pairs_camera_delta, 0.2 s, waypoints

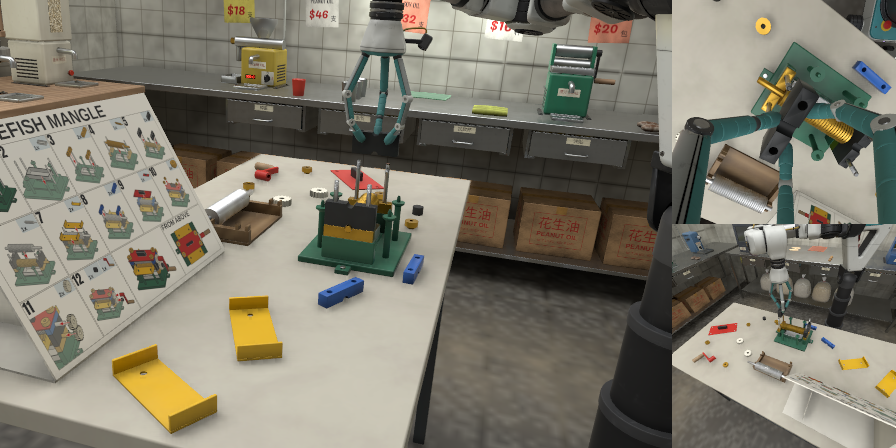R 74 -165 1102, -6 94 32, -22 30 -93, 31, tips 0 -9 200, 23 16 200, -23 16 200. Base. Camera 413, 6 -94 -34

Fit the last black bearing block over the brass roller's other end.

position x=+1 y=+3 z=+14 rotation rx=+0.4 ry=+3.0 rz=+1.1 grip=-15 thumb thumb_x=+0 thumb_y=+25 thumb_z=-11 index index_x=-3 index_y=-19 index_z=-3 middle middle_x=+2 middle_y=-19 middle_z=-3 | base forward=+0 left=+0 turn_left=+0.0
